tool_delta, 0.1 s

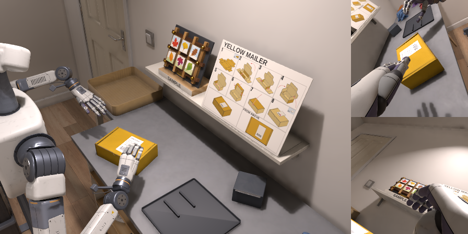R -184 924 1026, 24 34 91, 9 -94 33, 60, tips 15 9 125, 21 84 125, 4 84 125, -13 85 121, -27 87 109. L -445 931 1344, 8 100 -4, -86 9 49, 28, tips 55 -104 75, 27 -141 101, 4 -154 101, -18 -145 98, -40 -123 85. Base. Camera 1899, 0 58 81, 100 1 0

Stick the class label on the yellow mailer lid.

done
